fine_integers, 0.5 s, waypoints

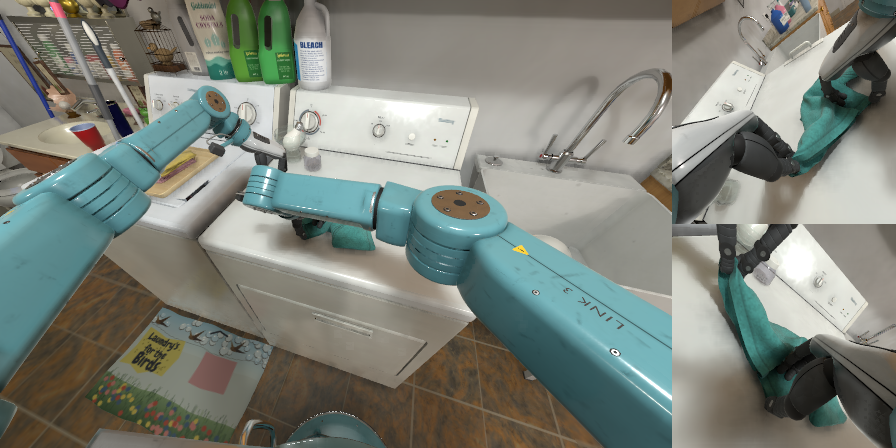R 539 106 931, 0 0 -100, 87 -50 0, 37, tips 15 21 124, 21 73 125, 4 73 125. L 659 215 993, 0 0 -100, -42 91 0, 0, tips 18 -37 125, 21 -52 126, 6 -43 123. Base. Camera 151 7 1357, 69 6 -72, 8 -100 0
53937,10611,93139,27150,15744,17,3747,1462,2075,12435,2107,7332,12544,421,7311,12510,65918,21503,99251,-6811,30655,-6,0,1795,-3706,12524,2140,-5176,12610,581,-4345,12317,0,0,0

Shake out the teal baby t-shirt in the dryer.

53928,10613,93093,27170,15759,-9,1933,1471,2968,12441,2104,6369,12544,425,6338,12506,65977,21490,99240,-6764,30664,29,0,1912,-7351,10653,1832,-2627,11321,503,-3667,11882,-1,0,0
